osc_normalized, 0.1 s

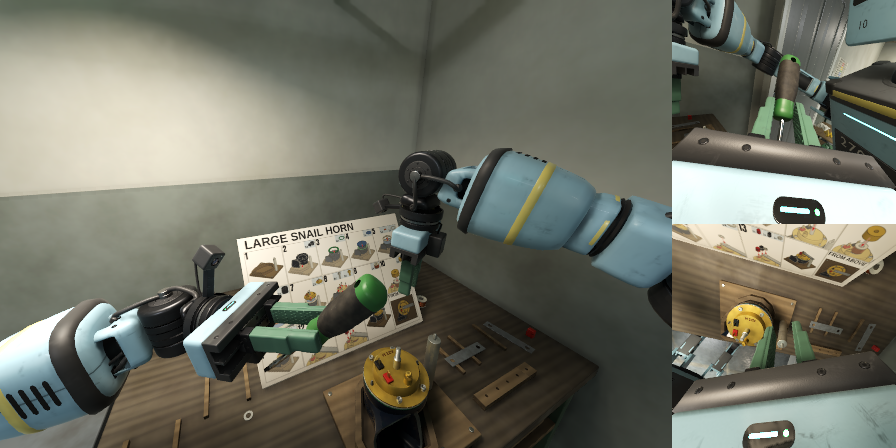R 606 -137 207, 3 3 -100, 80 -60 0, 24. L 419 23 279, -29 -93 21, -95 30 0, 26. Base. Camera 219 0 469, 94 0 -34, 0 -100 0

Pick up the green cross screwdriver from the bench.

[-0.035, -0.006, 0.141, 0.065, -0.044, 0.036, 0.05, 0.002, -0.002, -0.006, 0.000, 0.000, 0.000, 1.00, 0.000, 0.000, 0.000]
